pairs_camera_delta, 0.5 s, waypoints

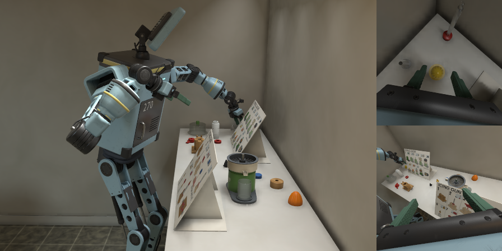R -39 -104 1478, 66 42 63, 60 21 -77, 110. L 354 -10 2475, 39 82 42, 45 23 -86, 60. Base. Camera 714, 1 -96 -26

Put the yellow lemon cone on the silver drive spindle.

R: position x=+0 y=+0 z=+0 | L: position x=-1 y=+49 z=+13 rotation rx=+0.0 ry=+0.2 rz=-0.5 | base forward=+0 left=+0 turn_left=+0.0
